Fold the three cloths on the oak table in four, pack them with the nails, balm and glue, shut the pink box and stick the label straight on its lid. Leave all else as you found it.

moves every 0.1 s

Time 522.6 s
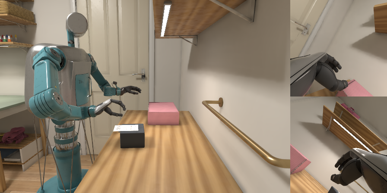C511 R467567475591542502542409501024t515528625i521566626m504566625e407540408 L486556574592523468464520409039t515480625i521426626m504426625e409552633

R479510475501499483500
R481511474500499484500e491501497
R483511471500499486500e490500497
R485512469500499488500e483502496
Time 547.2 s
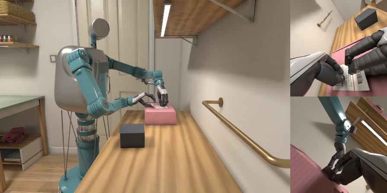C511 R512570539588548498548412499022t515528625i521565626m504565625e439560470 L528573539499600502452498588003t515463624i521445625m504444625e485523623

hold
hold
R499500500 Li501496501
R498500500 Lt500501500
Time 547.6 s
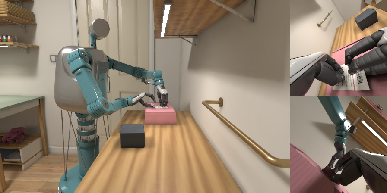C511 R512570539588548498548412499022t515528624i521565626m504565625e439560470 L528573539499600502452498588002t515462624i521445625m504444625e485523623

Li500496502
R498499500 Li500496502m500498502
R498499500t500501500 Lt499501501i500495502
R499500500t500501500
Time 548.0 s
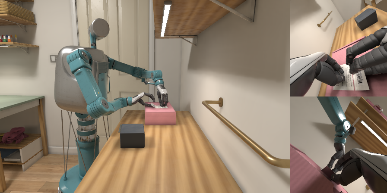C511 R511569539588548498548412499021t515529624i521565626m504565625e438560470 L528572539499600502452498588003t515463624i521445625m504444625e485523623

R499500500 L499507501m500498501
R499500500 Li500494501
Lt500499499
Lm500498501
R500500500
